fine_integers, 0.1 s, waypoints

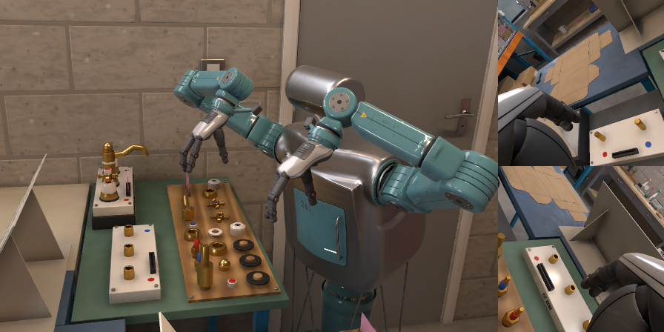R 447 -153 239, 0 0 -100, 100 0 0, 96, tips 15 -12 123, 21 106 124, 4 106 125. L 491 216 263, 0 0 -100, -100 0 0, 96, tips 15 12 123, 21 -106 124, 4 -106 125. Base. Camera 1177 910 696, -60 -73 -34, -78 63 3
44720,-15265,23891,-22202,-22215,40,9600,1501,-1201,12308,2122,10562,12426,403,10632,12533,49111,21635,26264,-22220,22207,-15,9600,1519,1200,12309,2118,-10566,12424,410,-10620,12529,0,0,0

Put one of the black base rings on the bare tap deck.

44704,-15327,23890,-22207,-22219,9,9600,1500,-1198,12309,2123,10560,12426,403,10630,12534,49025,21627,26255,-22225,22204,-6,9600,1519,1200,12309,2118,-10566,12424,410,-10620,12530,3146,611,1077
